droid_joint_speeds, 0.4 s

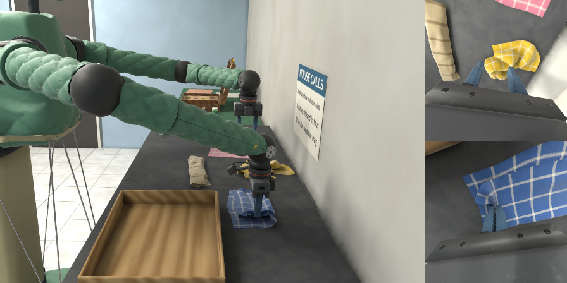R joints 91 49 -114 84 92 -66 35, 864 -396 881, 0 0 -100, -1 100 0, 4. L joints 78 28 -81 88 79 -93 -31, 862 55 1013, 0 0 -100, 100 1 0, 51. Torso joints 757. Base. Camera 720 -1458 1431, 0 96 -29, 100 0 2

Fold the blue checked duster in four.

[-0.04, 0.01, 0.01, -0.03, -0.01, 0.03, -0.02, 0.92, 0.00, 0.00, 0.00, 0.00, 0.00, 0.00, 0.00, 0.54, 0.000, 0.000, 0.000, 0.000]
